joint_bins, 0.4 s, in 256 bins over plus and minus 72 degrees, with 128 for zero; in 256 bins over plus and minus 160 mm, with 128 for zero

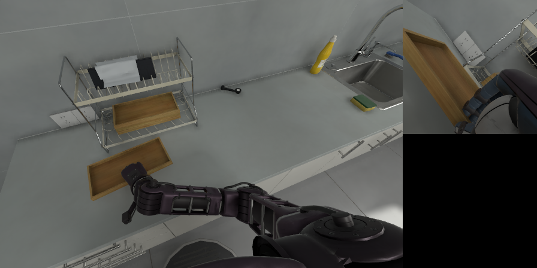R joints 26 9 -70 109 -16 -70 47, 418 135 880, 35 9 -93, 80 48 35, 1, tips 14 30 103, 17 45 106, 4 43 105, -10 40 102, -23 41 92. Torso joints 724. Base. Head -16 52. Camera 123 -21 1438, 59 -17 -79, -27 -96 0

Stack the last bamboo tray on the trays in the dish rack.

131 132 130 132 131 125 129 0 127 127 128 128 128 128 128 128 128 128 128 128 128 128 128 128 128 128 128 128 128
